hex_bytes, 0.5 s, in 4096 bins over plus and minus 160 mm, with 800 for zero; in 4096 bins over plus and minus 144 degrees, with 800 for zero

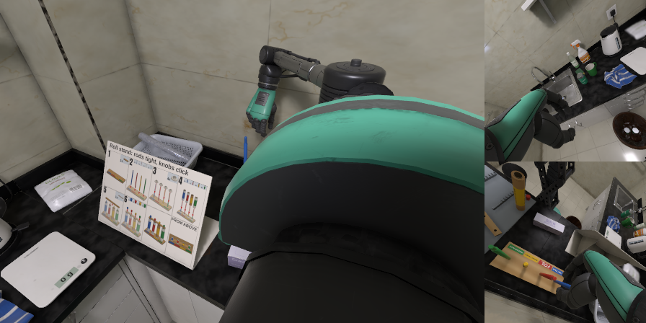R 84 402 674, 18 94 29, -51 35 -79, 11, tips 15 28 124, 15 66 125, 6 43 74, -10 40 66, -22 39 60. L -479 254 -180, 1 100 -1, 95 -1 -32, 30, tips 15 -24 125, 24 -69 126, 6 -69 126, -10 -41 66, -21 -39 59. Base. Head -63 38. Camera 1507, 0 62 78, 100 0 0

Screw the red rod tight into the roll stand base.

8148549138037B9736E24800800800800800800800800800800800800800800800800800800800800800B08800800800800800800800800800800800800800800800800800800800800
